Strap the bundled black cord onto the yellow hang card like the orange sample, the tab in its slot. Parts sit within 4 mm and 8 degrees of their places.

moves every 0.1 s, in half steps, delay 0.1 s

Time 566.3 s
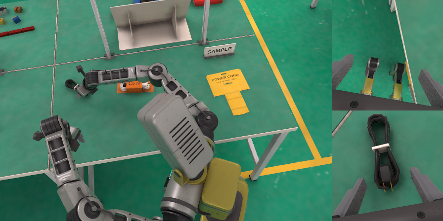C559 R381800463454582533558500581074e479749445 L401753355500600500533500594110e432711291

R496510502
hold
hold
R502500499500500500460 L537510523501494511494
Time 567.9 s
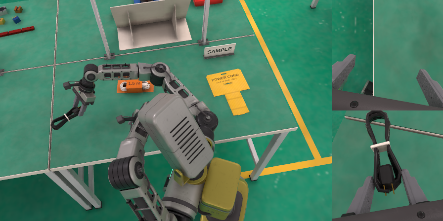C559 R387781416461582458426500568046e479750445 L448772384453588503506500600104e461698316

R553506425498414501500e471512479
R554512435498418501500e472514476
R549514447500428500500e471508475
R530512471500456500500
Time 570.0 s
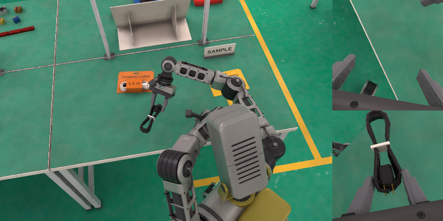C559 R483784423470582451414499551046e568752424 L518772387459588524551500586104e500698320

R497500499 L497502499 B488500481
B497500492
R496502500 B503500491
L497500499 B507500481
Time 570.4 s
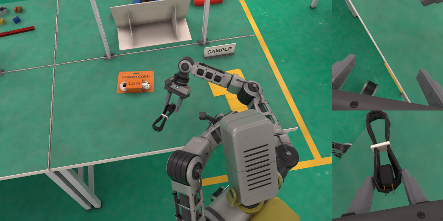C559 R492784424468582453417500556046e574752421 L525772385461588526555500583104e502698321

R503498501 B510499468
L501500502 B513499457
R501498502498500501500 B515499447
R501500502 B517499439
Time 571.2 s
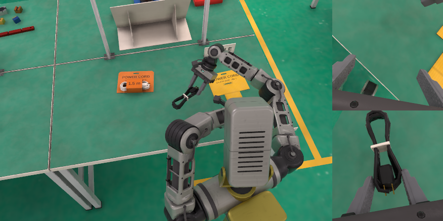C559 R526784451455582465439500579046e606752422 L545772404471588537579500562104e503698352

R502498499 B522498425
B522498428
B520499432
B518499439
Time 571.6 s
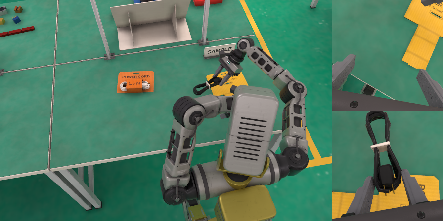C559 R555784463448582476458500591046e626752417 L563772413480588543591500542104e510698372

B516499447
B513499456
R498500501 B510500466
B507500477
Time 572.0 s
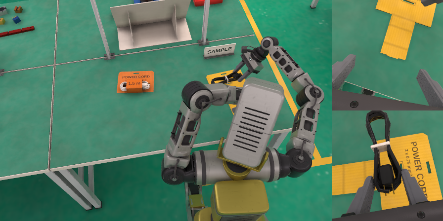C559 R576784468445582484473500596046e637752411 L576772417487588545596500528104e517698383

R497500499 L498500501 B503500489
R497500499 L498500501
hold
hold
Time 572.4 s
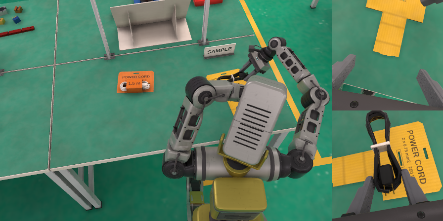C559 R580784468444582486476500597046e639752411 L578772417488588546597500525104e518698384

hold
hold
R500522500 L495536521487500498497
R501548502500502500500 L492574540477502494491
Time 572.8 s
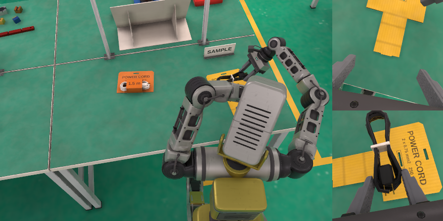C559 R580785468444582486476500597046e639753411 L578775419489590542597500525101e517700387

R502558504 L489588549471502493500
R501552502500502500500 L489584544471502493500
R501544502 L492580540474502493500e488558558
R501536502 L494576535479502495500
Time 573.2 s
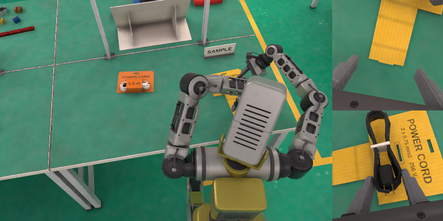C559 R580797468444582487477500597046e640759410 L576794429495597522597500523095e514712402

R500528500 L497560520487500498500
R500522500 L497544506
R502512499 L500522500
L500508500
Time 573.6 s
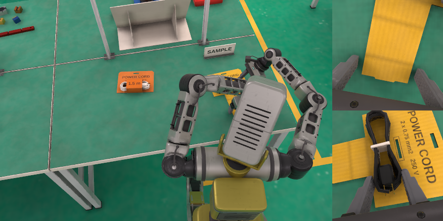C559 R580801468444582487477500597046e640761410 L575804432496599517597500523095e514719407

hold
hold
L500502500500500500482
hold
hold
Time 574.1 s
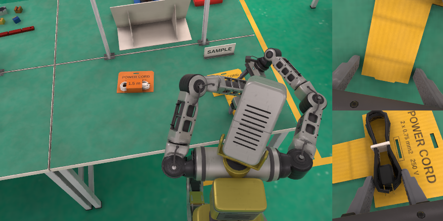C559 R580801468444582487477500597046e640761410 L575804432496598517597500523079e514719407

hold
L501494502497502499500
L499480503495502498500
L500464504492500497500
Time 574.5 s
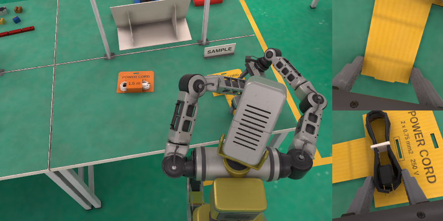C559 R580801468444582487477500597046e640761410 L575802432497599515597500523079e513719407

L498452510489500497500
L497448515486500496500
L497450520486500496500
L495452525486500496500
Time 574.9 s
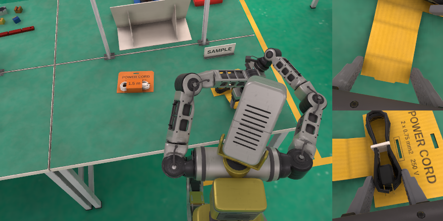C559 R580801468444582487477500597046e640761410 L574791435499600504597500522080e509719409

L493454531486500496500
L494458535486498496500
L493462538487498498500
L491466543487500498500
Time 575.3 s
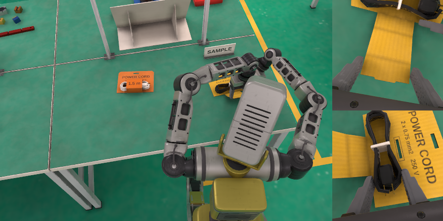C559 R580801468444582487477500597046e640761410 L573782442501600493597501522080e509723411

L490470546486500496500
L492480536491498496514
L498490517
hold
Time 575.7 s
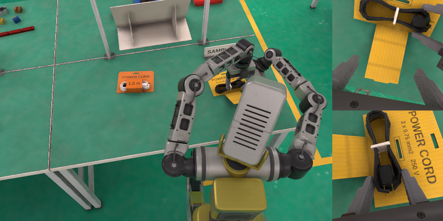C559 R580801468444582487477500597046e640761410 L571777449503599486597500523094e513727412

hold
L507504483498480496508e482484496
L517506450492444489500e450468495
L525506431488420481508e427460491
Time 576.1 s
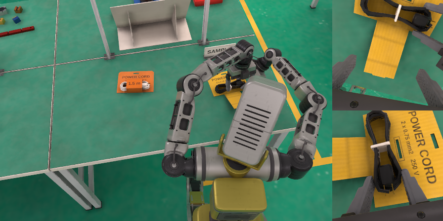C559 R580801468444582487477500597046e640761410 L573778444510598485591497541102e508723411

L526506425486414478500e428456484
L528510424486412478500e439452473
L526514425487410480500e454446463
L525516428487412480500e473440453
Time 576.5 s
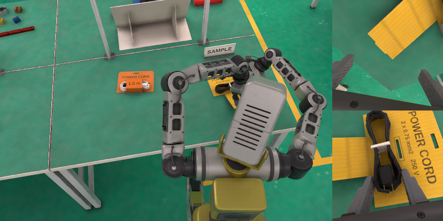C559 R580801468444582487477500597046e640762410 L579780427534594492544492589110e495712406

L525516428486414478500e499430437
L522528434487422480500
L519550445490434485500
L513572464493454490500
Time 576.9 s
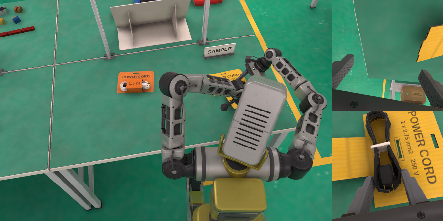C559 R580801468444582487477500597046e640761410 L584787413547588509486498599110e501698391

L508586485497480495500
L504572495498496496500
L503536496
hold
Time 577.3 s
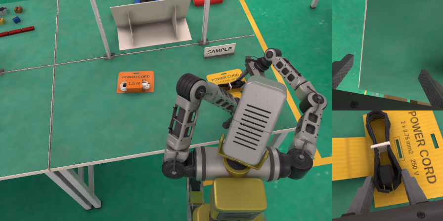C559 R580801468444581487477500597046e640761410 L585801410549586511477500597110e512700390

hold
hold
hold
L496470522500500500497
L491442543
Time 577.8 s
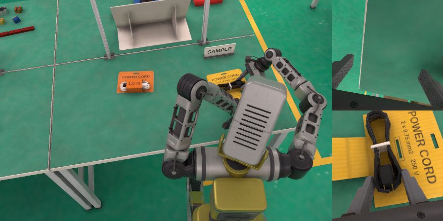C559 R580801468444581487477500597046e640761410 L585798412549586511477500597106e509699391

L487434552
L481442559
L474466570
L470488577
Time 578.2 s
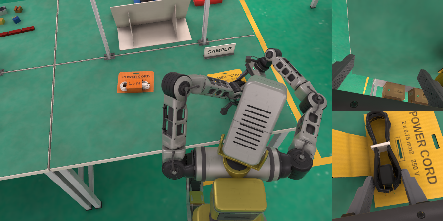C559 R580801469444582487477500597046e640761410 L580786424549586512477500597106e496701395

L468502578
L470508577
L473510573
L475510569500500500492e486532525
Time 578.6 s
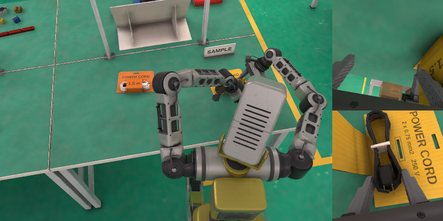C559 R580801469444582487477500597046e640761410 L574787441549586511477500597106e489710404

L479512568
L483514563500500500497
L486518559
L487518557
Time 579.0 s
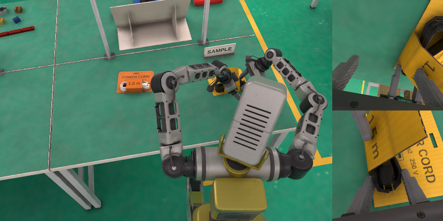C559 R580801469443581488479500598046e640762410 L570790454549586510478501598094e488718409

L488518551
L490518546500498500500
L492518540498498501500
R500510496 L494518535496500500500
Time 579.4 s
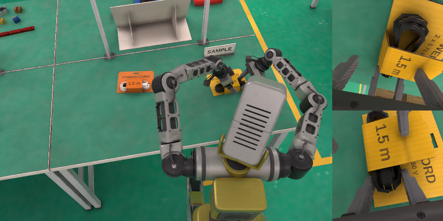C559 R580801469443581488478500598046e640761410 L567794465549587510477501597095e489725413

L496520527
L497524520497500499500
L497528511496500500500
L499530503
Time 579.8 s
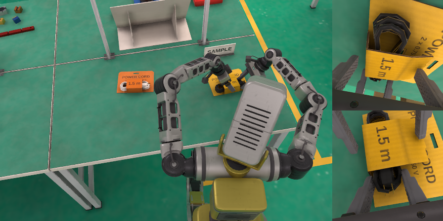C559 R580801469443581488478500598046e640762410 L566798469550587508478504597095e490731416

L500522500497500499500
L501512497497500499492
L502504495
L503504492498500501492
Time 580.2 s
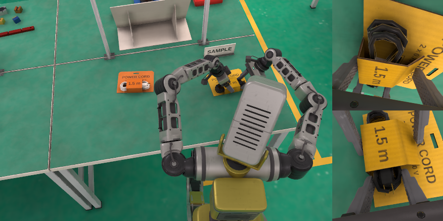C559 R580801469443581487478500597046e640762410 L566801469550586507478505597088e490732417

L502502487
L503500489500500500492
L503500489
hold
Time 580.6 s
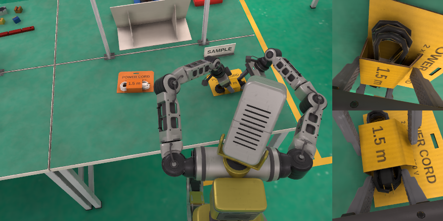C559 R580801469443581487477500597046e640762410 L567800467549586509478502597078e489730416

hold
L503502496496500500494
hold
L502502495495500498492
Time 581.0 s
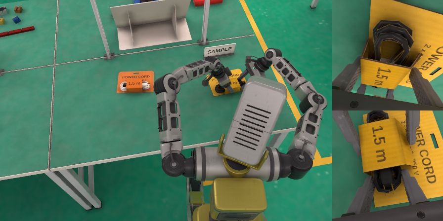C559 R580801469443581487477500597046e640762410 L567800467549587509478502597076e490730416

L503500492497500499500
L503496489500500500500
L503496492507500501492
L502494499513500502500
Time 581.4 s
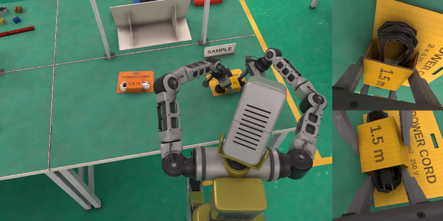C559 R580801469443581487477500597046e640762410 L567800466548587512478499597065e489728415

L501494502508500503492
hold
hold
L501504502496498497497
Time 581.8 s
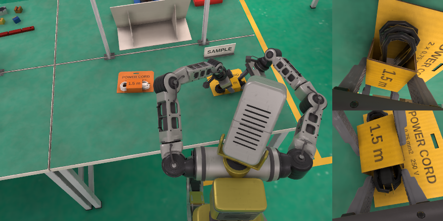C559 R580801469443581487477500597046e640762410 L567799465547587515478495597062e490726414

L501510502495498498500
L501518502495500498508
L501522502495500498500
L500516500496500500508
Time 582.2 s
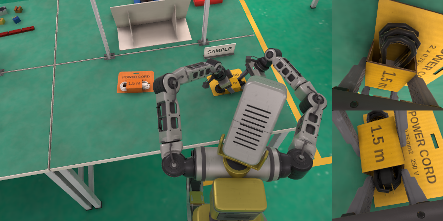C559 R580801469443581487477500597046e640762410 L567801466549586512478499598063e489729415

L500512500498498501513
hold
L501496502500500500500
L500466500e503480492
